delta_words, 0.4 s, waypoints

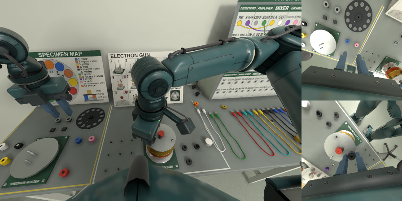R 1 307 166, 0 100 0, -39 0 -92, 24. L -299 274 237, 0 100 0, 97 0 24, 29. Base. Camera 464, 0 68 74, 100 0 0

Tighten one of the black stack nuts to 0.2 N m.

R down 1 near 1 cw 52 close 24 L right 0
